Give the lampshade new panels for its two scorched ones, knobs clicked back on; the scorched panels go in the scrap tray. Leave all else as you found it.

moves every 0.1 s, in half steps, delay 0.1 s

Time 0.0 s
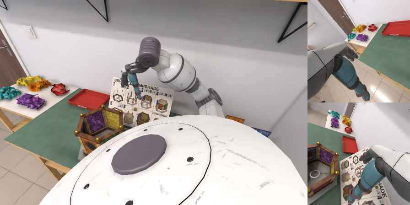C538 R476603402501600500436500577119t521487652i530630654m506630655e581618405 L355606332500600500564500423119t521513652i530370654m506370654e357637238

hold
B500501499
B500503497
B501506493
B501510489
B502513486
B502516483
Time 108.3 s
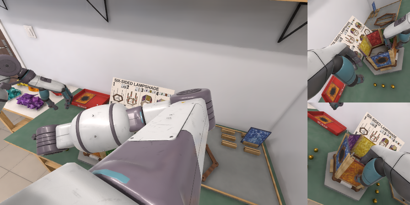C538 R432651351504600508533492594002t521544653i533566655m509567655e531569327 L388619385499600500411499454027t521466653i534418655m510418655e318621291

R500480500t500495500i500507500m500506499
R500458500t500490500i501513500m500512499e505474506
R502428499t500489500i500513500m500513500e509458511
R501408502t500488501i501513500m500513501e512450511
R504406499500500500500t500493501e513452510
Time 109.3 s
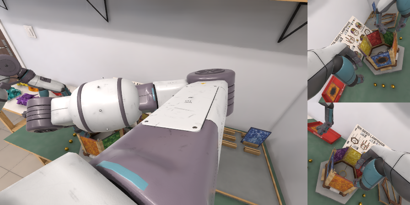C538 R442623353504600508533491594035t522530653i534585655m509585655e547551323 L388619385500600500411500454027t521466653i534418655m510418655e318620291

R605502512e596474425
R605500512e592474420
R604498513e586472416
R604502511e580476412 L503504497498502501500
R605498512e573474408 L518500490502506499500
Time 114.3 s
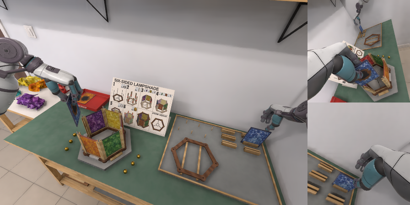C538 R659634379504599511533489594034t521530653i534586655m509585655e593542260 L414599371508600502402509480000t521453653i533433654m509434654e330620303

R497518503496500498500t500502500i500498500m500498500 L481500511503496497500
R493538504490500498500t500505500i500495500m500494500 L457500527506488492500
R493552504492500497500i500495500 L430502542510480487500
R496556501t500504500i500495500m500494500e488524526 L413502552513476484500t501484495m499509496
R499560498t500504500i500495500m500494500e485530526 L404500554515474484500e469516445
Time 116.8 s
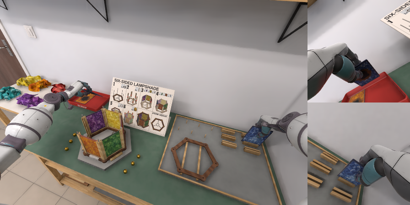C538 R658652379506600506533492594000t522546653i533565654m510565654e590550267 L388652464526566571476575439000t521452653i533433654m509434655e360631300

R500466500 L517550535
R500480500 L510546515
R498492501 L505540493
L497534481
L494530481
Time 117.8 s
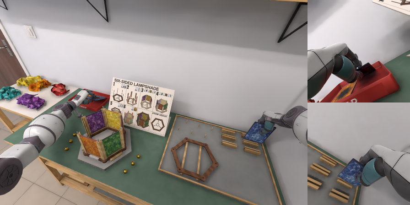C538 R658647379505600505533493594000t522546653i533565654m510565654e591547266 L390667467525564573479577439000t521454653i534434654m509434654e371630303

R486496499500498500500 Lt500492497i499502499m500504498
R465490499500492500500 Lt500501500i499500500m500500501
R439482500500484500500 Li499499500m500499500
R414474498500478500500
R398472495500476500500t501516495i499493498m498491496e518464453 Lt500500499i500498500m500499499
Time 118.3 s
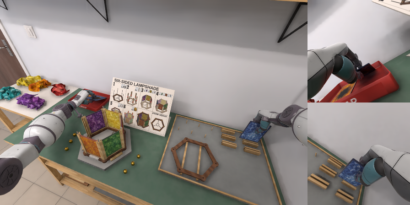C538 R645644379505600506523493597000t522546653i533565654m510565654e594542259 L390668467525564573479577439003t521456654i533433654m509433655e371630303

R394470496500474503500e513466457 Li500498500m500498500
R391472499500474503500 Lt500504500i500494500m500494500
R392474498500474503500 Lt500509500i501491501m500488500
R392472498500474503500 Lt500510500i501489501m500488500
R392470498500474503500
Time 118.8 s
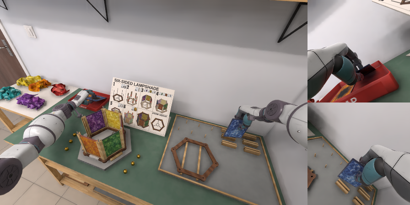C538 R616636378504600508500492600000t521545653i534565655m508564654e597536248 L390668467525564573479577439021t521464653i534423654m509422654e371630303

R391472496497474503500 L496498490t501503500
R391474496497472503500e502488490 L491492474
R392472498500472503500e502488493 L482486460e448524452
R392470498500474503500 L479476452500502500500e425522446
R404474496498478501500 L482466455497506503500t500499500e402508457
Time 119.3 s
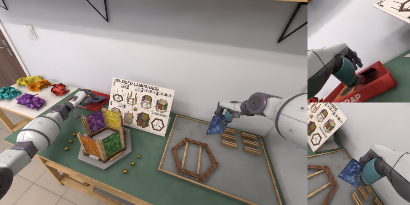C538 R587629377501600508475493597000t521545653i534565655m508564654e598533244 L387664459524565572479576439028t522467653i534419655m509419654e360634294

R422480499498482501500 L488458465492510507500e395492477
R438484501500484503500 L492452475491512508500t500499500e417486490
R438486501500484503500 L495450476489514509500t500499500e449490493
R422484499498480501500 L491442465484518512500e467496492
R405476497498476501500 L483428456479522515500e459490496
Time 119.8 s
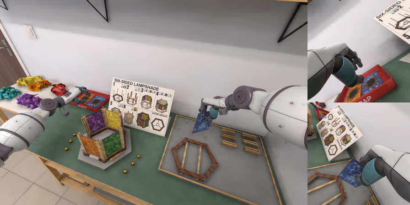C538 R567624376500600507460493591000t521545653i534565655m508564654e597532246 L385652450526573563465568435026t522466653i534419655m509419654e341632289

R394472496498474501500 L477432446479524518500e442482497
R392472498498474501500 L476444436479524518500e429476495
R391472499498474501500 L477460425476524518500e424472492
R394472499500474503500 L478466419476524518500e423470490
R395472498500474503500 L478468416477524517500e424466492
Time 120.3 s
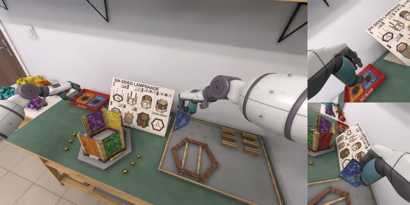C538 R538616375497600507439493579000t521545653i534565655m508564654e596531253 L379639430522588541442546433026t522465653i534419655m509419654e323627285

R394474496498474501500 L479470415477526517500
R392472498498476501500 L481468416476526518500
R392474498498476501500 L478470416476526518500
R394476499498474501500e482492558 L478472416476524518500
R394476499500474503500e478488564 L479470415476524518500
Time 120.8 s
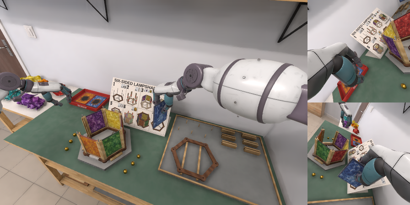C538 R509609374496600505422494562000t521546653i534565655m508564654e592530266 L373632406513597519422522441026t522465653i534419655m509419654e306617283

R391478499500474503500e475492566 L481470416476524518500
R392486498498474501500e472498569 L480474419476524515500
R391486499500474500500e468498573 L485476436481520511500
R390492498500474500500e462500575 L489484457487514509500
R390498498500472503500e458504576 L495492478491508505500
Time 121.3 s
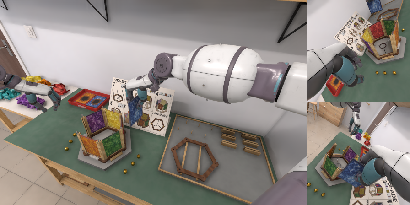C538 R479605373494600503409493541000t521546653i534565655m508564654e584529285 L369626386501600502411501454026t522465653i534419655m509419654e295608282

R391496499500472503500e453504577
R391502499498474501500e447506580
R390502498500474500500e442508579
R391498499501474502500t500517494e439508576
R390500498500474503500e433512576
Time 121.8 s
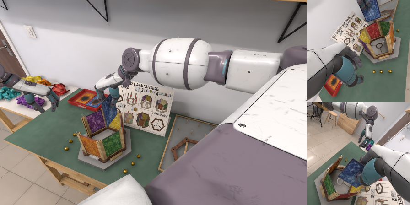C538 R449605373493600502402493517000t521546653i534565655m508564654e568530307 L369625386500600500411500455026t522465653i534419655m509419654e295607283

R390500498500474503500e426514574
R391498499501474502500e423512569
R395500498500476500500e421514565
R404504496500478500500e426518558
R433512499501484502500e446516539
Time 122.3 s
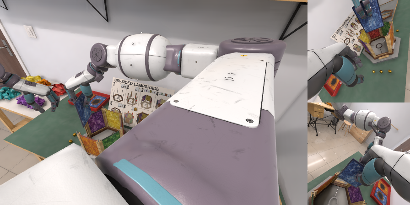C538 R420605371492600499401492493000t521546653i534565655m508564655e547534325 L369626385500600499410500455026t522465653i534419655m509419654e295607283

R466518500501492502500
R489514499
hold
hold
hold
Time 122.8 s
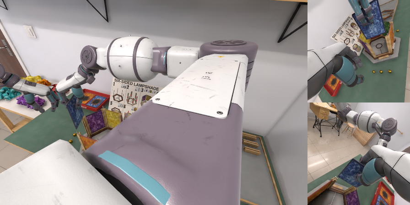C538 R416608371492600499401492490000t521546653i534565655m508564655e543536328 L369625385500600500410500455026t522465653i534419655m509419654e295607283

hold
hold
hold
R499500498500492500500
R496504498503484500500
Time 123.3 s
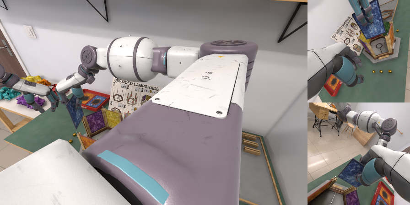C538 R415608371492600499401492488000t521546653i534565655m508564655e543536328 L369625385500600500410500455026t522465653i534419655m509419654e295607283

R492510499503482500500
R492516499503484500500
R494520500
R499520498
R502510499
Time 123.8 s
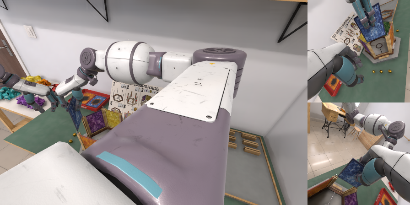C538 R414612371491600500403491477000t521546653i534565655m508564655e540541329 L369626386500600500411500455026t522465653i534419655m509419654e295607283

hold
hold
hold
hold
R500504500
R502508499
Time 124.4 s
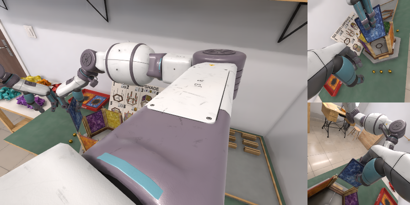C538 R414613371491600500403492477000t521546653i534565655m508564655e540541329 L369625385500600500411500455026t522465653i534419655m509419654e295607283

R502512499
R500512500e498498501
R500510500
R501510502
R501514502
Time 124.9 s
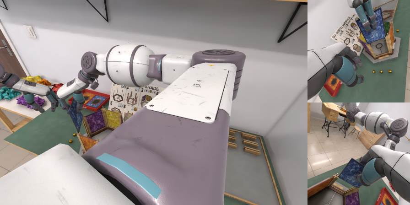C538 R414615371491600500403491477000t521546653i534565655m508564654e540542329 L369625385500600500411500455026t522465653i534419655m509419654e295607283

R500498503
Ri498492497m500492496
hold
hold
hold
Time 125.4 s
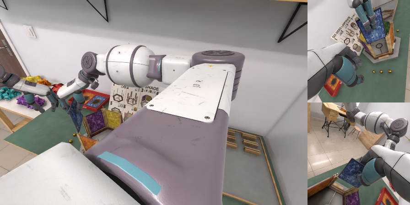C538 R414615371491600500403492477000t521546653i534565655m509565655e540542329 L369626386500600500410500455026t522465653i534419655m509419654e295607283

hold
R500492500
R500486500
R500488500
hold
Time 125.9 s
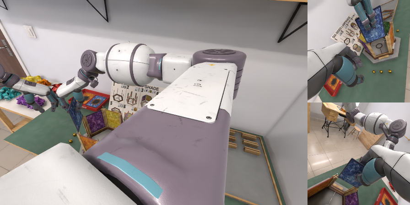C538 R414613371491600500403491477000t521546653i534565655m509564655e540541329 L369625386500600500411500455026t522465653i534419655m509419654e295607283

hold
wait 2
R500500500496502498500
R501502502493502498500
R500506503494502500500
R500510503 L500500500
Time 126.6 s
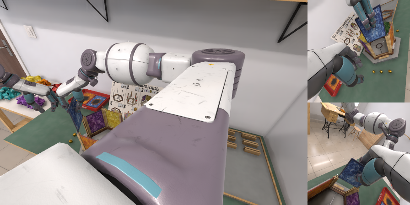C538 R414613371492600497403491479000t521546653i534565655m509564655e539542329 L369625385500600500411500455026t522465653i534419655m509419654e295607283

R500510500
R502510499
R502510499
R500498500
hold
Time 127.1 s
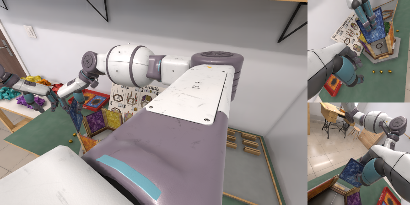C538 R414615371492600497403491479000t521546653i534565655m509564655e539543329 L369625385500600500410500455026t522465653i534419655m509419654e295607283

hold
hold
R500500500
hold
hold
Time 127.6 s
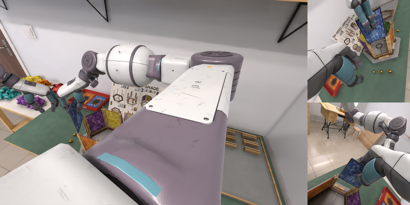C538 R414615371492600497403491479000t521546653i534565655m509564655e539543329 L369625385500600500410500455026t522465653i534419655m509419654e295607283

R500494500
R500488500
hold
hold
hold
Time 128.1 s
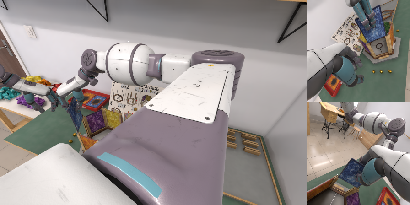C538 R414613371492600497403491479000t521546653i534565655m509564655e539542329 L369625385500600500411500455026t522465653i534419655m509419654e295607283

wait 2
R501504502
R501508502498498501500
R500510500
R500512500500500500500
R500510500
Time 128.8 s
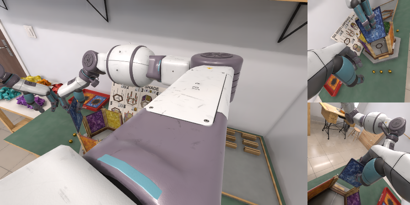C538 R414615371491600496403491478000t521546653i534565655m509564655e539544329 L369625385500600500410500455026t522465653i534419655m509419654e295607283

R502510499
R500508500
R500508500
hold
hold
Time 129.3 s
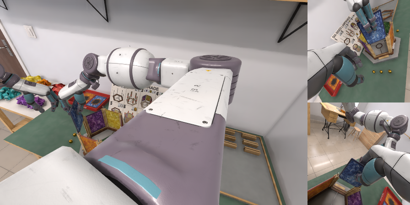C538 R414617371491600496403491478000t521546653i534565655m509564655e539545329 L369625385500600500411500455026t522465653i534419655m509419654e295607283

hold
R500518500
R500538500e494516500
R500558500e493526501
R500564503e492532499
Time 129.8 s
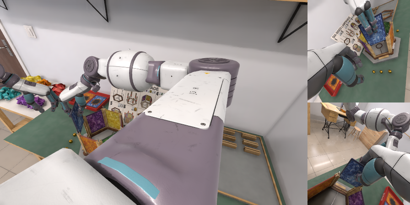C538 R414623371491600496403491478000t521546653i534565655m509564655e538548329 L369625385500600500410500455026t522465653i534419655m509419654e295607283

R500570500e490538498
R498566501e489536496
R500566500e489536496
R500568497e489538496
R500558500e492532497
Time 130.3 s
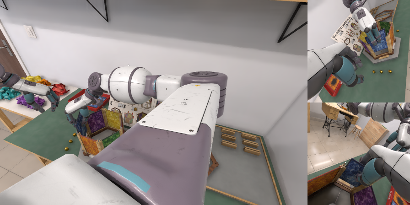C538 R414641371492600496403491478000t521546653i534565655m509565655e535559328 L369625385500600500411500455026t522465653i534419655m509419654e295607283

R498544501e492524497
R500530500e495516497
R499520498
R500508500t501516495m499491495
R500502500
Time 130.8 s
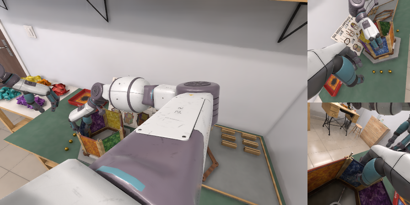C538 R414651371491600496403491478000t521546653i534565655m509565655e533563328 L369625385500600500410500455026t522465653i534419655m509419654e295607283

hold
hold
R500504500t500508498i499496499m499495498
R500506500t500500499i500499500m499500500
Rt500499500i500501500m500501500
hold
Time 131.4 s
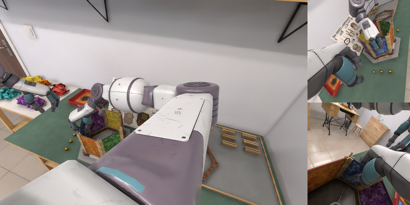C538 R414651371492600496403491478001t521544653i534566655m509565655e533563328 L369625385500600500411500455026t522465653i534419655m509419654e295607283

Rt501500500i500501500m501501500
R500496500t500499500i500502500m500501500
R500478500t500496500i500506500m500506500
R500452500t500491500i500513501m500512500
R500422500t500489500i500513500m500514500e515452505
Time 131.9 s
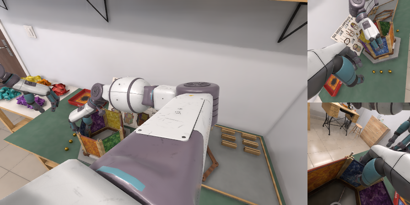C538 R414648371492600496403491478008t521541653i534570655m510569655e534561328 L369625385500600500410500455026t522465653i534419655m509419654e295607283

R502404499t500489500i500512500m499513500e518440506
R509404498t500490500i499510499m499511500e524442500
R522418495500504500500t500494500e530452492
R551450488499510498500t500498500e554466474
R581476483499516498500i500501500e574476454
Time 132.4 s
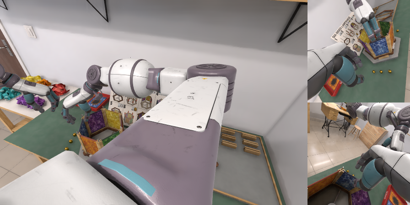C538 R417625370492600498402491480040t521527653i533587655m509587655e543547326 L369626385500600500411500455026t522465653i534419655m509419654e295607283

R602496478497518500500t500501500e587484438
R608498478500520500500t500501500e589482429
R608502475499520498500e585484424
R608502475499520498500e580486421
R609500477499520498500e576484416
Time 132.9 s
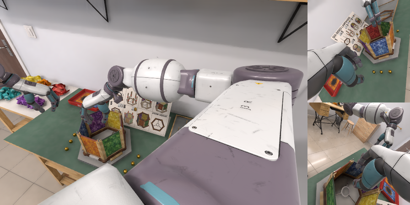C538 R445624365492600499400492499039t521528653i533588655m509588655e567542307 L369625385500600500410500455026t522465653i534419655m509419654e295607283

R609500477497522497500e570486413
R608502475497522497500e565488413
R608502475499520498500e558486411
R609500477499520498500e554486409
R608498478500520497500e547486407
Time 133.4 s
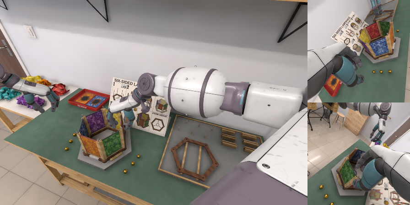C538 R475624358493600499402494518039t521528653i533588655m509588655e585538282 L369625385500600500411500455026t522465653i534419655m509419654e295607283

R608504475497520497500e542490408
R607500477499520498500e537488408
R608504475497522497500
R609500477499522496500
R609500477500520497500
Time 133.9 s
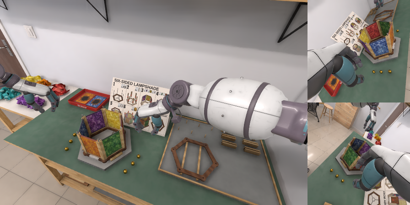C538 R505624352495600500408496538039t521528653i533588655m509588655e595536257 L369625385500600500411500455026t522465653i534419655m509419654e295607283

R608502478500520497500
R608504478499520498500
R607508477499520498500
R607516477500520497500
R605524478499520496500
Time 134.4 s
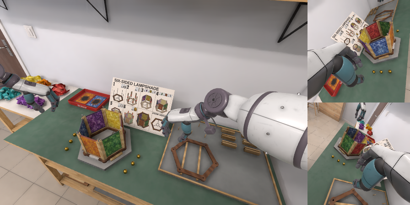C538 R534625346497600501416497555039t521528653i533588655m509588655e599534235 L369625385500600500411500455026t522465653i534419655m509419654e295607283

R602536478497520497500
R598546479499518498500
R592558481500516497500
R583568483500516497500
R576580484500514497500
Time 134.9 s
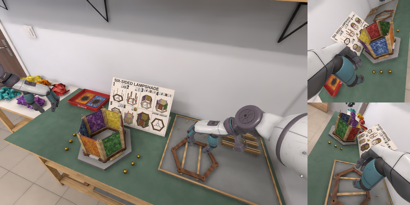C538 R561637341498600500427499568039t521528653i533588655m509588655e599534227 L369625385500600500411500455026t522465653i534419655m509419654e295607283

R569586485500512497500
R560590487500510497500e500512524
R550590491502508499500
R537572494502506499500
R523550493500504497500
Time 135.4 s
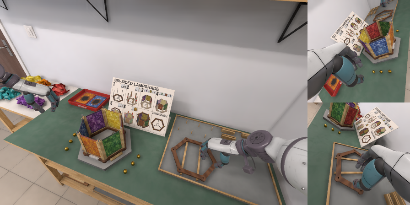C538 R578660337499600500434499575039t521528653i533588655m509588655e598539233 L369626385500600500411500455026t522465653i534419655m509419654e295607283

R510524496
hold
hold
R500500500
hold
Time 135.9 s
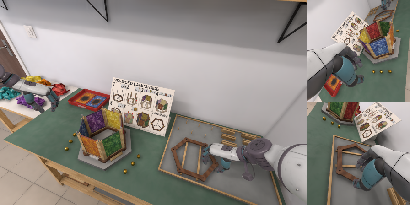C538 R580665337500600500435500576039t521528653i533588655m509588655e598540234 L369625385500600500410500455026t522465653i534419655m509419654e295607283

hold
R499512498498502501500t500501500i500498500m500498500
R499526498498504501500t500505500i500495500m500494500
R499536498
R500538500i500495500m500494500
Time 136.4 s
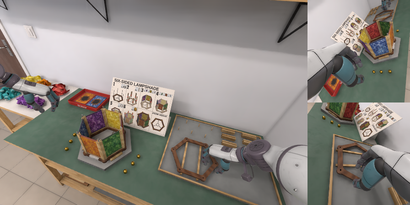C538 R580669337499600500436500577033t522531653i533585655m509584655e598541236 L369625385500600500410500455026t522465653i534419655m509419654e295607283

R500534500t500503500i500495500m500494500
R498526501t500503500i500495500m500494500
R500514500t500504500i500495500m500494500
Rt500504500i500495500m500494500
Rt500504500i500495500m500494500
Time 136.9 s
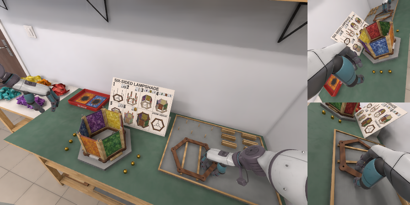C538 R580676337500600500436500577020t522535653i533577655m509575655e597544239 L369625385500600500410500455026t522465653i534419655m509419654e295607283

Rt500499500i500495500m500499499
Ri500494500
Rt500506499i500498499m500496498
Rt501517496i499495498m500491497
Rt502526492i498491496m499488495
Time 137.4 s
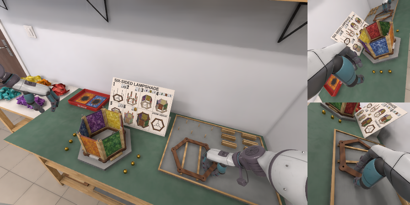C538 R580675337500600500436500577016t522535653i534572655m509572654e597544238 L369625385500600500411500455026t522465653i534419655m509419654e295607283

Rt503528491i498489496m499487495
R500500500501502502500i498488495m498486494
R499490498505502503500
R500474497508500506500
R504440499508500506500
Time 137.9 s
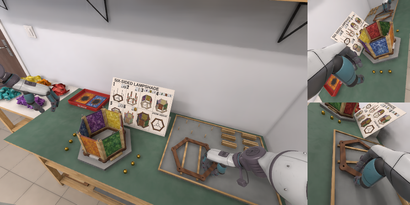C538 R580674336498600502437497577014t522538653i534572654m508572655e598543236 L369626386500600500410500455026t522465653i534419655m509419654e295607283

R502412499
R500394500
R498392501
R498394501
R493396501
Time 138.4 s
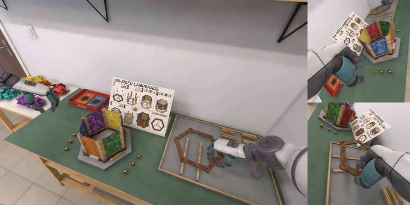C538 R580649337496600505437494577014t522538653i534572654m508572655e599534222 L369625385500600500411500455026t522465653i534419655m509419654e295607283

R473402505
R451410511
R427434513
R409456517
R398480519
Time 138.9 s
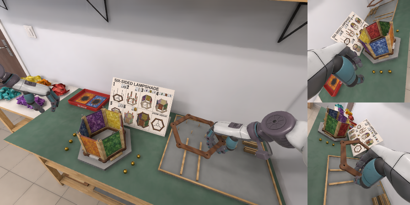C538 R567627338496600505437494577014t522538653i534572654m508572655e599530216 L369625385500600500410500455026t522465653i534419655m509419654e295607283

R395492519
R394500518
R394500518
R394500518t502526491i498488496m500486493e501512550
R395498519
